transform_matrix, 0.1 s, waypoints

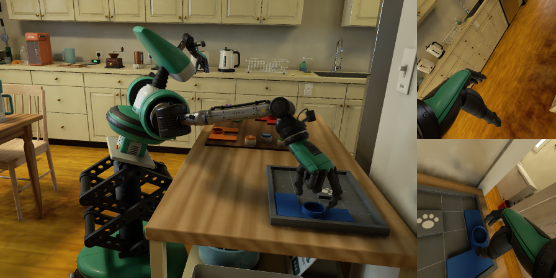R 317 -847 923, -3 -3 -100, 35 -93 2, 65, tips 16 7 125, 24 87 126, 6 87 126, -10 42 59, -22 41 53. L 510 509 1058, 0 0 -100, -87 -49 0, 96, tips 15 12 123, 21 -106 124, 4 -106 125, -12 -107 122, -28 -104 102. Base. Camera -161 -1382 1284, 34 89 -32, 94 -35 2
right matrix: 0.935 0.355 -0.027 0.317 0.354 -0.935 -0.027 -0.847 -0.035 0.016 -0.999 0.923; gripper: 0.065; thumb: 0.016 0.007 0.125; index: 0.024 0.087 0.126; middle: 0.006 0.087 0.126; ring: -0.010 0.042 0.059; little: -0.022 0.041 0.053
left matrix: 0.487 -0.873 0.000 0.510 -0.873 -0.487 0.001 0.509 -0.001 0.000 -1.000 1.058; gripper: 0.096; thumb: 0.015 0.012 0.123; index: 0.021 -0.106 0.124; middle: 0.004 -0.106 0.125; ring: -0.012 -0.107 0.122; little: -0.028 -0.104 0.102
base: 0.000 0.000 0.000

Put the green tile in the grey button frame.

right matrix: 0.896 0.444 -0.019 0.345 0.443 -0.896 -0.025 -0.749 -0.028 0.014 -0.999 0.939; gripper: 0.073; thumb: 0.016 0.003 0.124; index: 0.024 0.090 0.126; middle: 0.006 0.090 0.126; ring: -0.010 0.041 0.065; little: -0.021 0.040 0.058
left matrix: 0.487 -0.873 -0.001 0.509 -0.873 -0.487 0.000 0.509 0.000 0.000 -1.000 1.057
base: 0.000 0.000 -0.001
